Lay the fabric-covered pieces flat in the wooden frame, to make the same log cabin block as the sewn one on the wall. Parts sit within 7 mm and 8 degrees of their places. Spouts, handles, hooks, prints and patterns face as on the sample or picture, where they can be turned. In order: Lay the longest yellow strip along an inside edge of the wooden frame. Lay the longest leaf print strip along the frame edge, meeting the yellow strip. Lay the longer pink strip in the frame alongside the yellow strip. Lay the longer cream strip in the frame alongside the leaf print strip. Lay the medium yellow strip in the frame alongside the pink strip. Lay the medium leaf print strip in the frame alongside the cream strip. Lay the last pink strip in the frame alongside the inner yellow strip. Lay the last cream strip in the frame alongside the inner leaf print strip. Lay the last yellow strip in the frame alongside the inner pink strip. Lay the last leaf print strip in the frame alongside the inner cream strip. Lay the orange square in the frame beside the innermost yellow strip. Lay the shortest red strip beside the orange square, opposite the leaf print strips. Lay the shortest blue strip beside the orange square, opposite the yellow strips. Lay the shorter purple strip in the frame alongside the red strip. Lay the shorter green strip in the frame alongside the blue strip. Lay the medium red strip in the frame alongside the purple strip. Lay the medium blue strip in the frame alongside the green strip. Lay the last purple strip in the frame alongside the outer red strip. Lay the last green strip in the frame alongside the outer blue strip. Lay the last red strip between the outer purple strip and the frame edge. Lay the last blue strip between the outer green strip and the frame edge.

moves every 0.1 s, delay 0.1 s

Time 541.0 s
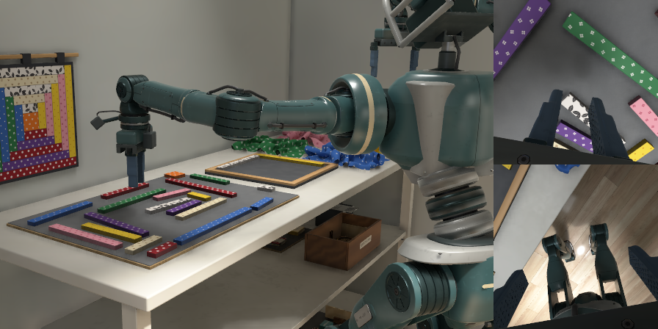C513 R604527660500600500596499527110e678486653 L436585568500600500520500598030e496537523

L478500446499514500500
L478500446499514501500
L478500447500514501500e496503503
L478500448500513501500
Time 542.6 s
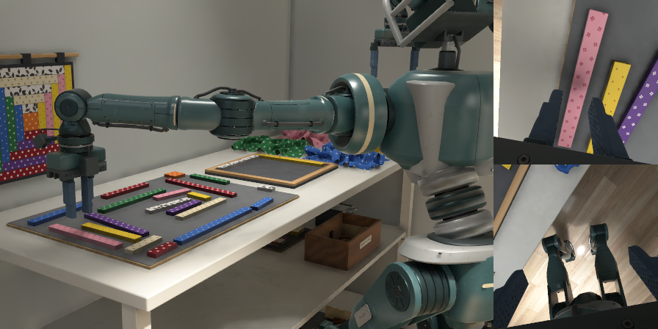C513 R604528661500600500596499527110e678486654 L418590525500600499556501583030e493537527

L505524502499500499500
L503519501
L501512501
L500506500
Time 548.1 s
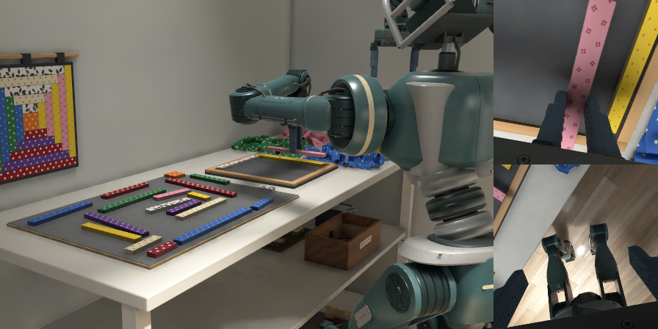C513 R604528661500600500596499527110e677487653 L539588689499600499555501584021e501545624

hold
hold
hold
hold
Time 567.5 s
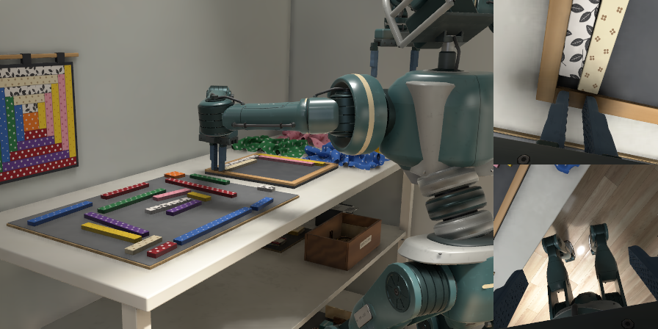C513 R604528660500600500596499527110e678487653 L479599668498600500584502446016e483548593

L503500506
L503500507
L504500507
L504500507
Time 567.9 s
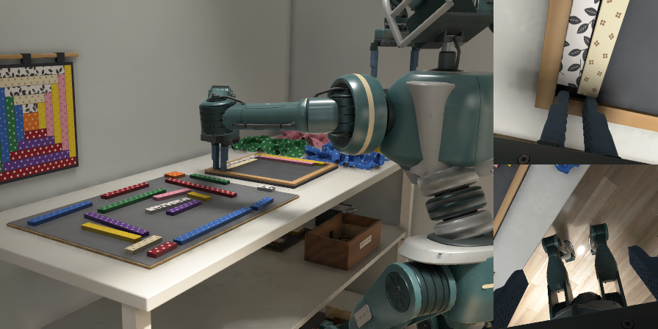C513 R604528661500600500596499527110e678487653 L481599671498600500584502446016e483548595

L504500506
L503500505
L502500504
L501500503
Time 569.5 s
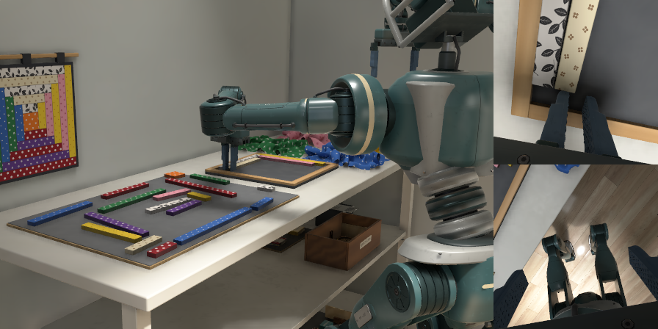C513 R604528661500600500596499527110e678487653 L488600671498600500584502446016e484549596

L504501507
L504500507
L504500506
L503500506e502497507
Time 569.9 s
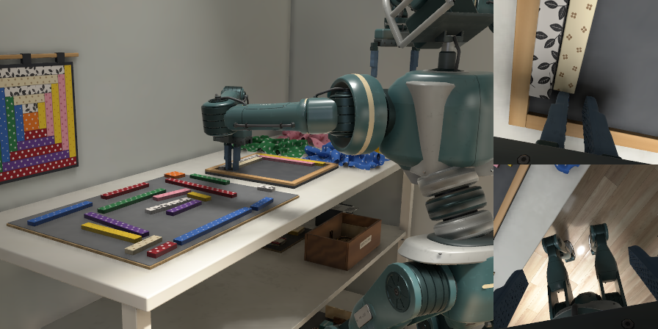C513 R604528661500600500596499527110e678487653 L490600673498600500584502446016e485549598

L502500504e501496504
L501500503
L501500501
hold
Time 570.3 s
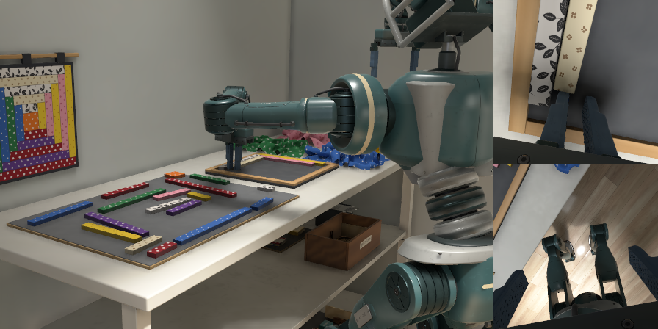C513 R604528661500600500596499527110e678487653 L491600675498600500584502446016e485548600

L500499499
L498500498
hold
hold
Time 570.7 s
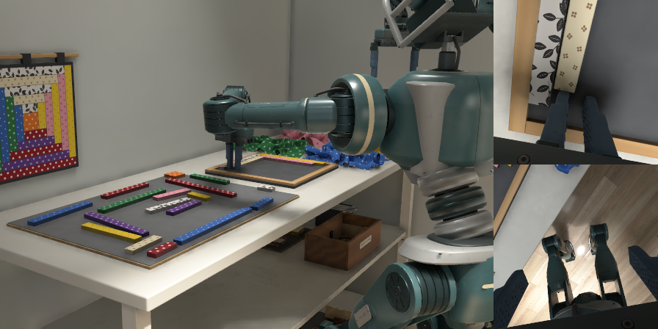C513 R604528661500600500596499527110e678487653 L490600675498600500584502446016e485548599

hold
L500492499500500500513
L499483498500499500500
L496472489500495500500
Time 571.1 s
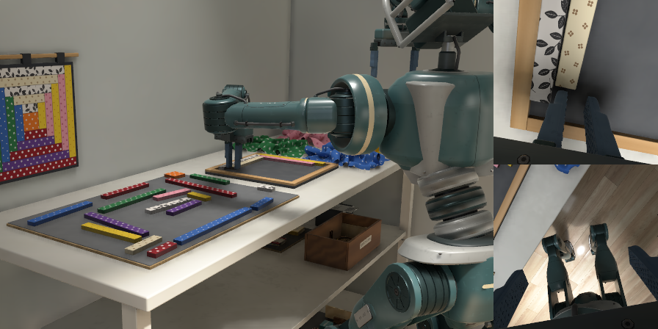C513 R604528661500600500596499527110e678487653 L490598675498600500584502446024e485547599

L492469477499491500500
L486475462500487500500
L482487452500484499500
L479496446500483499500
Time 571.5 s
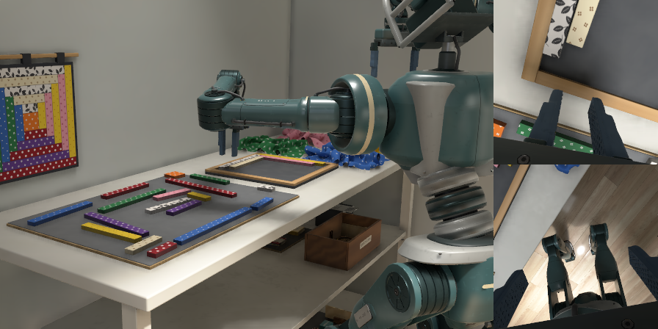C513 R604528661500600500596499527110e678487653 L485587661498600500592502462029e481544586

L479499446499484500500
L479500445499484500500
L479500445499483500500
L479500445500483500500
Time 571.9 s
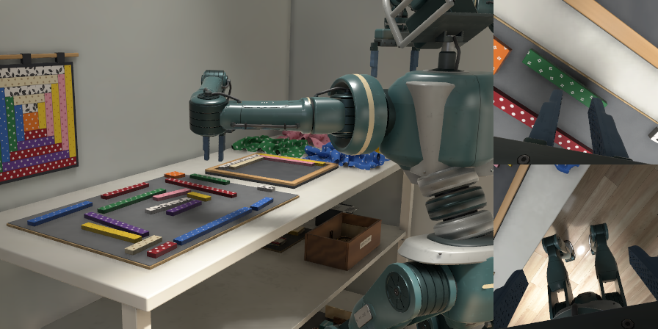C513 R604528661500600500596500527110e678487653 L476586641498600500598501482029e479543569

L480500446500484500500
L480500446500484500500
L479500446500484500500
L479500446500484499500e518496458
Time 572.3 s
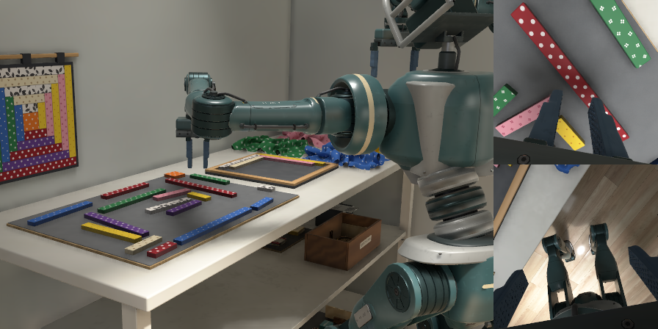C513 R604528661500600500596499527110e678487653 L467586619498600500600502505029e483541548

L479500446499483499500e519499462
L479500446499483500500e520498466
L479500446500484501500e521498468
L479499446500484500500e521499471
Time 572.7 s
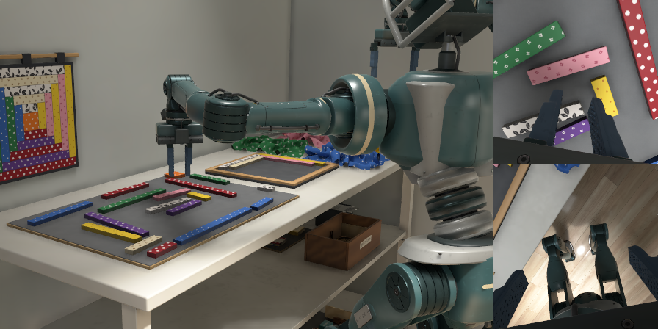C513 R604528661500600500596499527110e678487653 L457586596499600499596501529029e490539531

L479499446500484500500
L479500446499483500500
L479500446499483500500
L479500446500484500500e515500485
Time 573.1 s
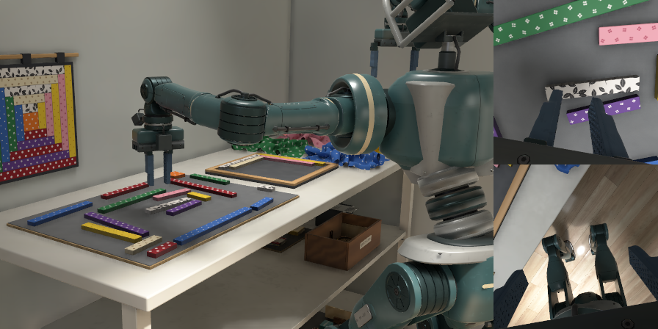C513 R604528660500600500596499527110e678486653 L448586574499600499586501551029e498539520

L478500446500484501500e514501487
L478500446500484501500e510499491
L479500446500484500500e507499494
L480500447500484500500e503501497
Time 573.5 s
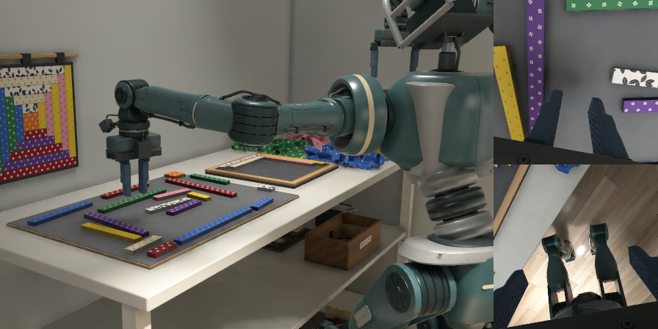C513 R604527661500600500596499527110e678487653 L438586552499600499572501569029e503538515

L480500450499484500500
L484500459499487500500
L488500470499491500500
L494500484500496501500
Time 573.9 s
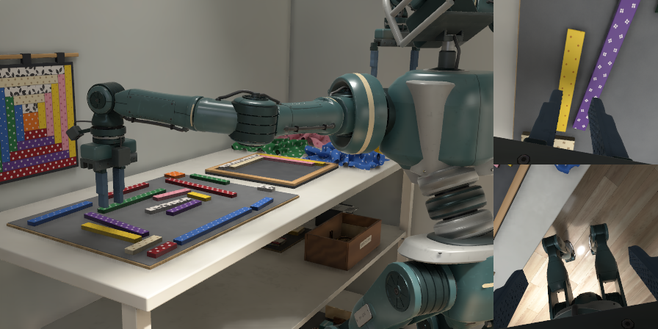C513 R604528661500600500596499527110e678486654 L430586533500600499556501583029e503538515

L497500495
hold
hold
hold
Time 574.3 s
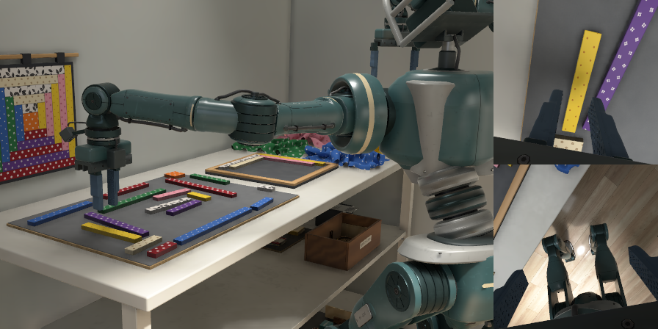C513 R604528661500600500596499527110e678486654 L429586530499600499555501584029e503538515

hold
L501504500
L502509500499499500500
L503516501499499499500
L504521501
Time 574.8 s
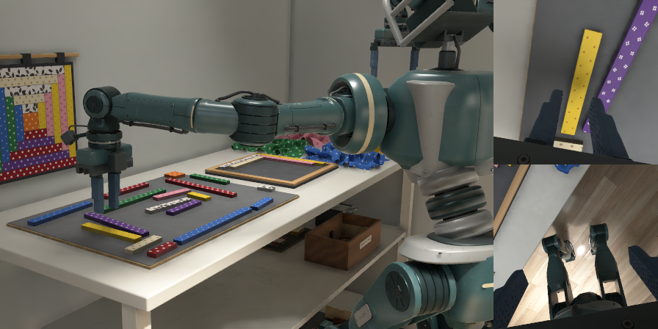C513 R604528661500600500596499527110e678486654 L430589530499600498554502584029e503538515

L504524501499500500500
L504523501
L502517501e500507499
L501511500e500508499
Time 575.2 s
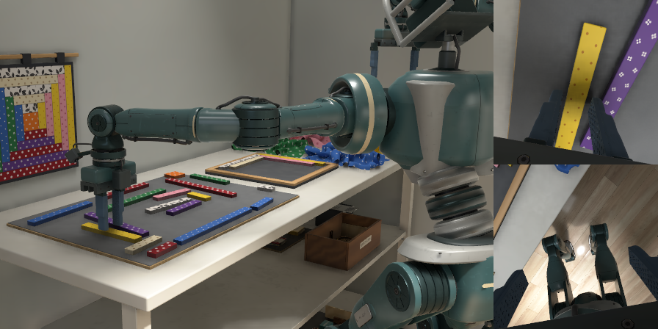C513 R604528661500600500596499527110e678486654 L431599531500600497554503584029e505541513

L500506500e500504500
Le500500500
hold
L500499500500500499487
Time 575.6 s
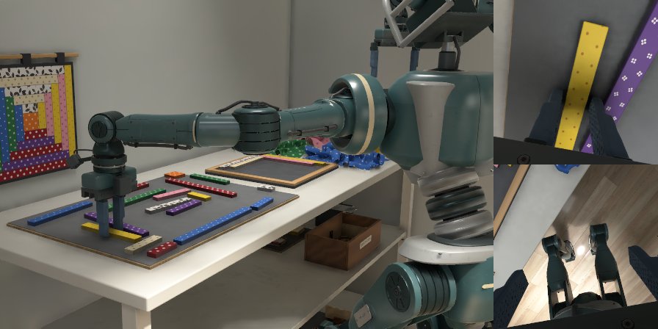C513 R604528661500600500596499527110e678486653 L431600531500600497554503584029e505542513

hold
L500500500
hold
hold
L500500500500500500495
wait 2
L500492500
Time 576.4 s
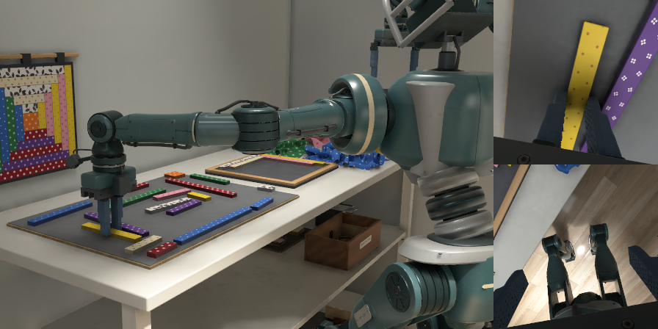C513 R604528661500600500596499527110e678487653 L431600531500600497554502584021e504542514

L501483502
L507474510
L514472522
L522479535e508495494
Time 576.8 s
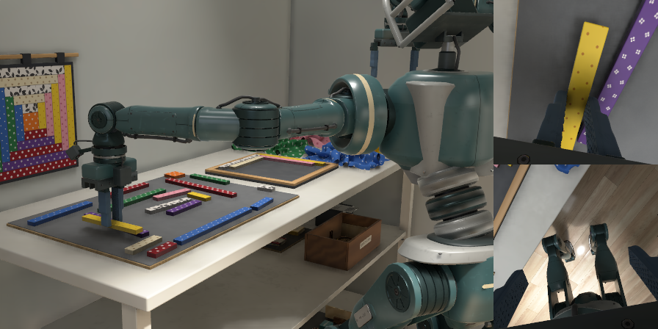C513 R604528660501600500596499527110e678487653 L432594532500600497554502584021e505539513

L528489544e508500494
L531496548e505502496
L532499549e501502499
L532500550e497502502
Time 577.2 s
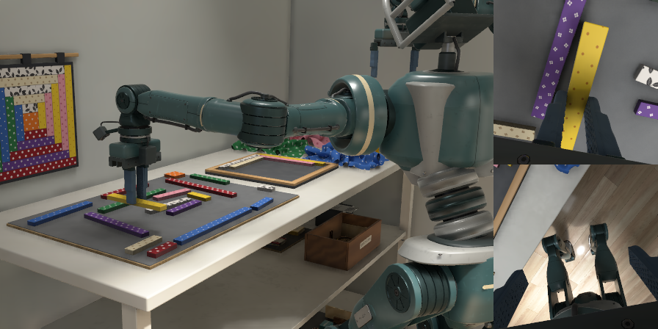C513 R604528661501600500596499527110e678487653 L445588551500600497554503584021e508538511

L531501550e494502504
L531501549
L531501549
L531501549501500500500
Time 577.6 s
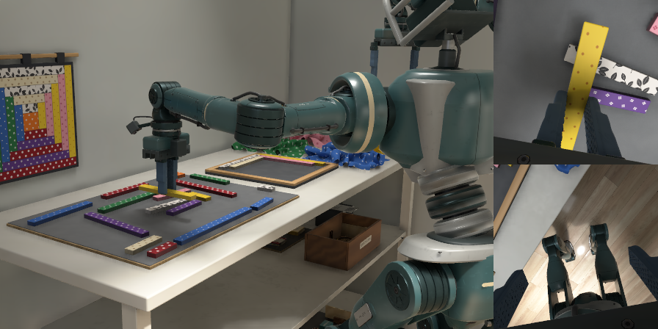C513 R604527660500600500596500527110e678486654 L457588569499600497554503584021e506539512

L531500549e482503517
L531500548e479505521
L531500549
L531499549
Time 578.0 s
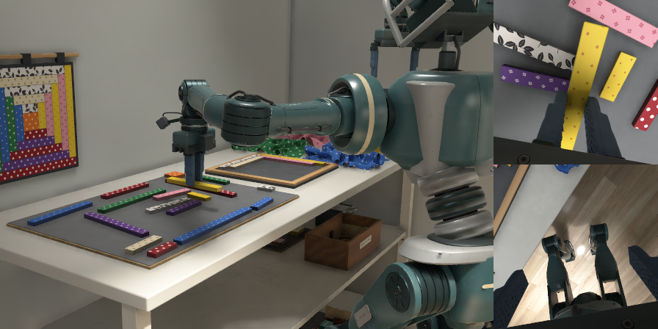C513 R604528661501600500596499527110e678487654 L471588588499600497554503584021e499539519

L531500549501500499500
L530501548
L530501548
L531500549
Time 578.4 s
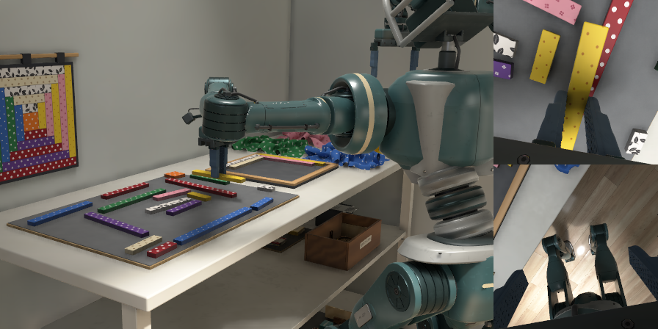C513 R604528661501600500596499527110e678486654 L486588611499600498554502584021e486540539

L531500549
L530500548
L530500548
L530500549
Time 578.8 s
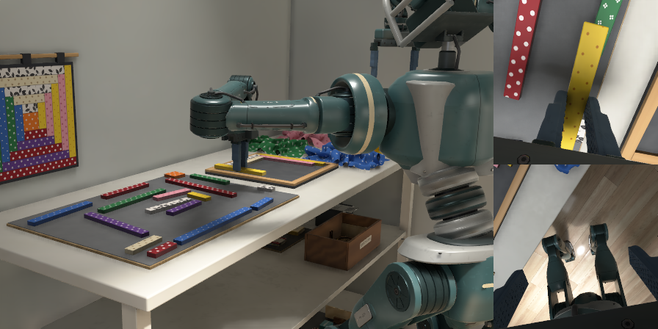C513 R604528661501600500596499527110e678486654 L498588628499600498554502584021e481542556

L531500549
L531500549501500500500e501503558
L530499549e506500557
L530499549
